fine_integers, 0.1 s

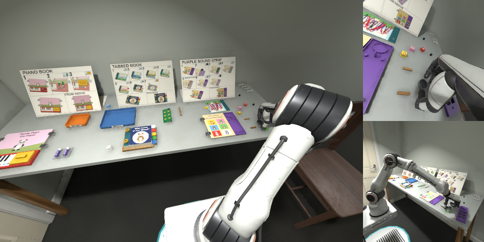R 542 -479 7, 0 0 -100, 92 -38 0, 25, tips 23 34 155, 24 99 156, 9 62 105, -14 57 94, -30 55 85. Base. Camera 21 139 640, 70 -13 -70, -19 -98 0
54209,-47933,667,26125,17420,3,2543,2320,3366,15456,2370,9893,15600,882,6184,10519,-1400,5701,9374,-3000,5540,8453,0,0,0

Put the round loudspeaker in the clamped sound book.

54195,-47899,-146,26114,17409,7,2578,2373,3292,15426,2366,9901,15605,835,6184,10507,-1433,5675,9382,-3033,5540,8523,-1,-10,0
